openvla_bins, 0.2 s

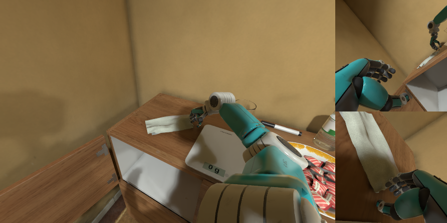R 111 47 578, -2 81 59, -55 -50 67, 22, tips 10 16 82, 14 48 83, 3 49 83, -8 48 80, -18 49 72. L -202 247 205, 34 6 94, -3 100 -5, 34, tips 10 -9 82, 14 -53 83, 2 -53 83, -8 -54 80, -18 -55 72. Head -60 33. Camera 1179, 0 -84 -55

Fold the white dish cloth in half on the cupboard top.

128 131 131 127 128 128 90 128 128 128 128 128 128 128 128 128 128 128 128 128 128 128 128 128 128 128 128 128 139 128 128 128 128 128 128 128 128 128 128 128 128 128 128 128 128 128
